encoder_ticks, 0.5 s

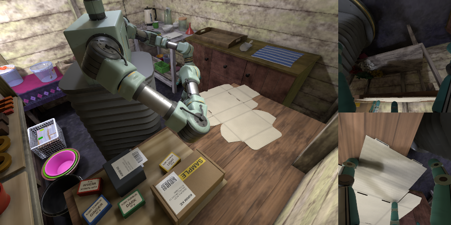R joints 53 31 -75 123 97 -120 18, 382 -92 831, 8 6 -99, -28 96 3, 142, tips 0 -91 142, 75 43 145, -72 42 146. L joints 42 51 -60 95 101 -76 -85, 474 239 786, 8 -43 -90, 77 60 -22, 142, tips 0 109 127, 95 -55 129, -95 -55 129. Torso joints 395. Base. Camera 203 -729 1435, 6 73 -68, 99 -15 -6
2649,2398,1192,3442,3146,678,2258,142,0,-91,142,75,43,145,-72,42,146,2530,2633,1370,3133,3202,1178,1079,142,0,109,127,95,-55,129,-95,-55,129,395,0,0,2048

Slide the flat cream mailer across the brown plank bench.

2648,2398,1196,3441,3151,685,2255,142,0,-83,145,77,44,143,-77,44,143,2531,2628,1370,3126,3203,1177,1073,142,0,109,127,96,-55,129,-96,-55,129,395,0,0,2048
